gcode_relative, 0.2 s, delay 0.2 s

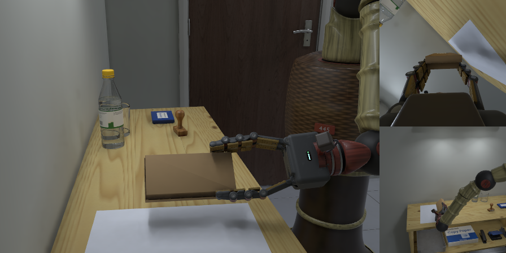R 759 -15 91, 60 -79 -12, 49 48 -73, 75. Camera 1273 296 371, -76 -57 -31, -60 80 0

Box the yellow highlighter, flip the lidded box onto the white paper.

G91 G1 X16.5 Y3.9 Z-8.2 A8.9 B-8.8 C-0.7 S71.5
